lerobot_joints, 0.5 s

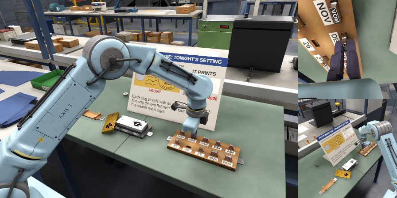R joints 25 46 -10 81 -9 63 36, 575 -311 39, -1 -1 -100, 100 0 -1, 6. Torso joints 506. Base. Camera -10 -473 542, 74 45 -51, 49 -87 -6
{"j1.pos": 25.4, "j2.pos": 46.2, "j3.pos": -9.6, "j4.pos": 80.6, "j5.pos": -9.1, "j6.pos": 63.2, "j7.pos": 36.1, "grip.pos": 8, "t1.pos": 506.4, "forward.pos": 0.0, "left.pos": 0.0, "turn_left.pos": 0.0}

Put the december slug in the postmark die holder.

{"j1.pos": 20.7, "j2.pos": 38.0, "j3.pos": -10.8, "j4.pos": 85.3, "j5.pos": -11.1, "j6.pos": 67.5, "j7.pos": 38.4, "grip.pos": 0, "t1.pos": 506.4, "forward.pos": 0.0, "left.pos": -0.1, "turn_left.pos": 0.0}
